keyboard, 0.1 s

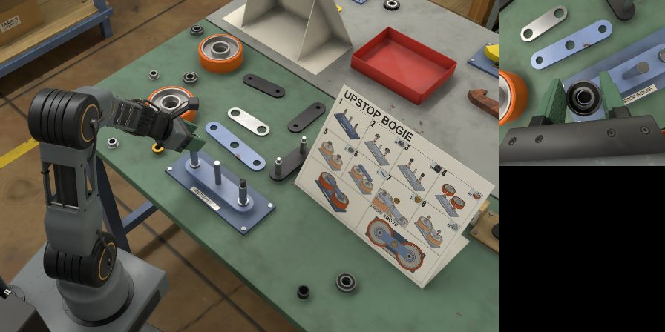R -144 1094 985, 64 70 32, 45 0 -89, 45. Base. Camera 1229, 0 78 63, 100 0 0

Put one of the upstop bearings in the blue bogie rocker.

> f2 s1 x12
